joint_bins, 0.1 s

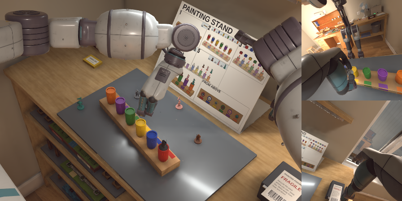R joints 106 55 -92 115 54 -74 72, 705 -207 400, 12 1 -99, 99 -10 12, 119, tips 21 -14 152, 30 130 154, 6 130 155. L joints 71 33 -71 78 101 -111 -102, 600 186 125, -12 17 -98, 89 45 -3, 8, tips 24 -37 133, 26 -77 135, 9 -55 87. Torso joints 560. Camera 55 -473 997, 46 55 -70, 76 -64 0

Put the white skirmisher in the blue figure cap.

128 128 128 128 128 128 128 255 128 128 128 128 128 128 128 128 128 139 124 109 134 128 129 112 13 128 128 128 128 128 128 128 128 128 128
